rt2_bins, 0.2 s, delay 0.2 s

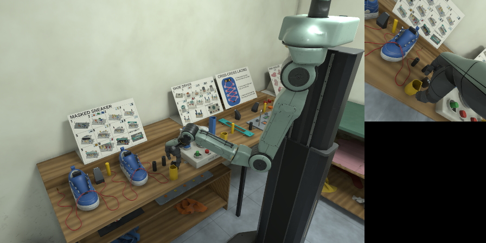R 308 -475 124, 0 0 -100, 0 -100 0, 38, tips 20 17 149, 20 95 150, 8 52 89, -13 48 80. Base. Camera 937 423 952, -54 -70 -47, -79 62 -1

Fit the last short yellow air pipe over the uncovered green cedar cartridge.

0 128 128 127 128 128 129 170 128 128 128 128 128 128 128 128 128 128 128 128 128 128 128
